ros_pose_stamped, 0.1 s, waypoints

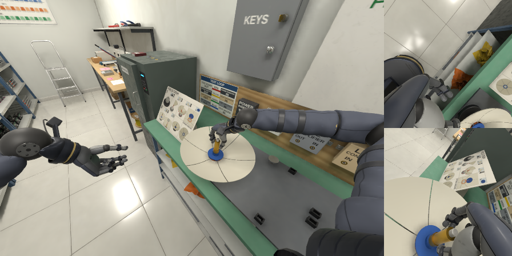R 523 -276 1034, -1 -1 -100, 97 26 -1, 34, tips 15 22 124, 24 71 125, 6 71 126, -10 40 66, -21 39 60. L 505 120 1112, 24 -92 -31, -6 -33 94, 41, tips 15 -19 125, 23 -75 126, 7 -75 125, -10 -40 66, -21 -39 60. Base. Camera 132 -26 1469, 76 -24 -61, -30 -95 0
right_pose: {position: {x: 0.5231, y: -0.2756, z: 1.0339}, orientation: {x: -0.609, y: -0.793, z: 0.004, w: 0.000}}
right_gripper: {position: 0.0337}
right_thumb: {thumb_x: 0.0146, thumb_y: 0.0222, thumb_z: 0.1244}
right_index: {index_x: 0.0240, index_y: 0.0710, index_z: 0.1254}
right_middle: {middle_x: 0.0064, middle_y: 0.0710, middle_z: 0.1256}
right_ring: {ring_x: -0.0097, ring_y: 0.0401, ring_z: 0.0660}
right_little: {little_x: -0.0210, little_y: 0.0389, little_z: 0.0596}
left_pose: {position: {x: 0.5052, y: 0.1204, z: 1.1122}, orientation: {x: 0.807, y: 0.045, z: 0.119, w: 0.576}}
left_gripper: {position: 0.0414}
left_thumb: {thumb_x: 0.0151, thumb_y: -0.0185, thumb_z: 0.1246}
left_index: {index_x: 0.0234, index_y: -0.0746, index_z: 0.1257}
left_middle: {middle_x: 0.0065, middle_y: -0.0753, middle_z: 0.1254}
left_ring: {ring_x: -0.0098, ring_y: -0.0405, ring_z: 0.0662}
left_little: {little_x: -0.0214, little_y: -0.0389, little_z: 0.0598}
base: {forward: 0.0000, left: 0.0000, turn_left: 0.000}

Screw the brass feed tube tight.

right_pose: {position: {x: 0.5249, y: -0.2759, z: 1.0340}, orientation: {x: -0.291, y: -0.957, z: 0.003, w: 0.002}}
right_gripper: {position: 0.0341}
right_thumb: {thumb_x: 0.0148, thumb_y: 0.0216, thumb_z: 0.1245}
right_middle: {middle_x: 0.0064, middle_y: 0.0711, middle_z: 0.1256}
right_ring: {ring_x: -0.0098, ring_y: 0.0402, ring_z: 0.0659}
right_little: {little_x: -0.0208, little_y: 0.0388, little_z: 0.0596}
left_pose: {position: {x: 0.5055, y: 0.1209, z: 1.1122}, orientation: {x: 0.808, y: 0.045, z: 0.119, w: 0.575}}
left_gripper: {position: 0.0413}
left_thumb: {thumb_x: 0.0151, thumb_y: -0.0184, thumb_z: 0.1247}
left_ring: {ring_x: -0.0099, ring_y: -0.0404, ring_z: 0.0650}
left_little: {little_x: -0.0207, little_y: -0.0389, little_z: 0.0592}
